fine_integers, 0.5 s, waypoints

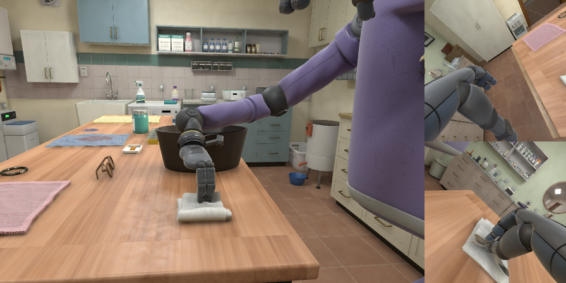R 449 -311 28, 6 29 -95, 19 94 30, 0, tips 17 33 106, 26 42 107, 7 42 107. L 411 -50 355, 0 0 -100, -100 0 0, 83, tips 17 11 104, 26 -92 107, 7 -92 107. Camera 647 181 274, -39 -89 -23, -92 40 2
44909,-31139,2830,3071,30562,4653,0,1685,3326,10596,2632,4165,10713,718,4169,10715,41051,-4966,35478,22217,-22198,-55,8260,1678,1078,10424,2632,-9182,10654,718,-9182,10654

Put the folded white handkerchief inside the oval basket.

44897,-31549,2771,3081,30567,4647,0,2087,6380,9020,2632,2099,9341,718,2944,9975,41061,-4952,35503,22219,-22200,-44,8260,1678,1078,10424,2632,-9182,10654,718,-9182,10654
